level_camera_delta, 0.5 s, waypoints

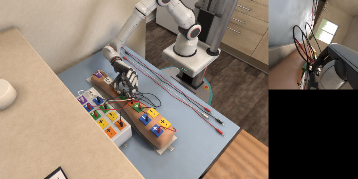R -80 748 554, -20 19 -96, 97 -9 -23, 0, tips 24 53 154, 26 78 157, 9 64 88, -15 61 79, -31 60 72. Base. Camera 860, -3 79 62, 100 3 0

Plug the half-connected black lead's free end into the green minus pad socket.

R499497499501500501500t503518491i504482490m500500501r500501499l501500501 B500500500
